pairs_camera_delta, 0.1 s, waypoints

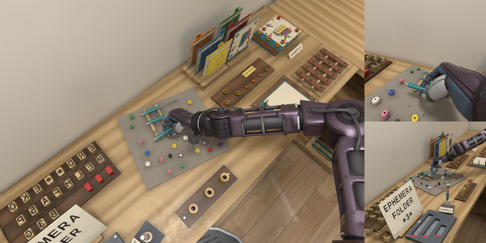R -48 28 728, -52 54 66, -55 -80 23, 1, tips 13 29 104, 13 48 105, 5 37 59, -8 34 52, -18 33 47. Camera 737, 3 -43 -90

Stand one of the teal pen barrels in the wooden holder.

position x=+6 y=+12 z=-17 rotation rx=+6.8 ry=-4.3 rz=-5.5 grip=-1 thumb thumb_x=+0 thumb_y=+4 thumb_z=-1 index index_x=+0 index_y=-4 index_z=-1 middle middle_x=+0 middle_y=+0 middle_z=-1 ring ring_x=+0 ring_y=+1 ring_z=-2 little little_x=+0 little_y=+0 little_z=-1
